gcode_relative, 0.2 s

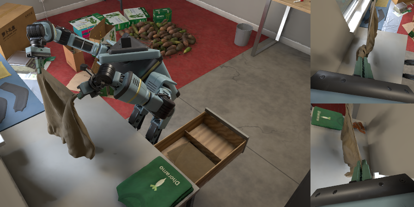R 577 -100 707, 34 57 -74, 87 10 48, 3. L 524 213 721, 35 -58 -74, -94 -17 -30, 3. Base. Camera 916 1144 1558, -50 -54 -68, -75 66 2

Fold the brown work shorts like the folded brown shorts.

T1 G91 G1 X2.5 Y-3.4 Z5.1 A-0.6 B-1.1 C0.1 S2.3
T2 G91 G1 X0.5 Y0.9 Z-1.3 A0.6 B-1.5 C-1.6 S0.0
